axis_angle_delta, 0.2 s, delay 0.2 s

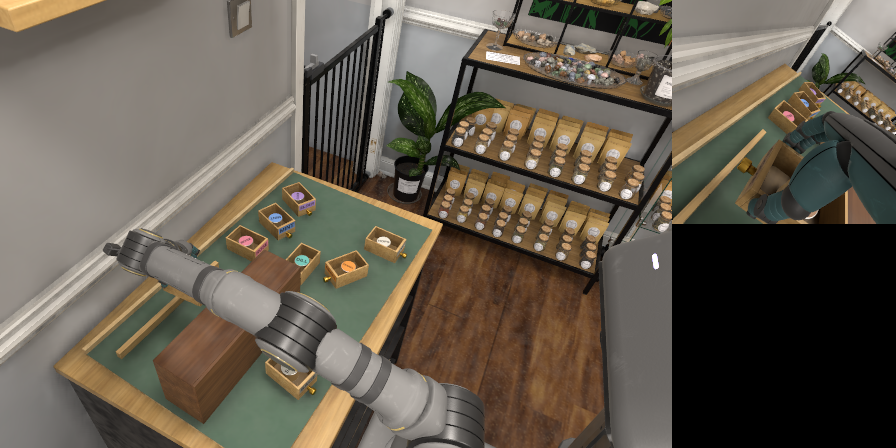R 648 -101 168, 21 0 -98, 2 -100 0, 53, tips 14 5 105, 17 70 105, 3 71 105. Base. Camera 100 376 939, 29 -68 -68, -89 -45 7

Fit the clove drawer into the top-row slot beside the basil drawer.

position: 0.0 -0.2 0.0; rotation: 0.89 0.45 -0.01 0.1; gripper: 3.8; thumb: 0.2 2.5 -0.3; index: 0.0 -1.6 -0.2; middle: 0.0 -0.8 -0.1
base: 0.0 1.0 0.0
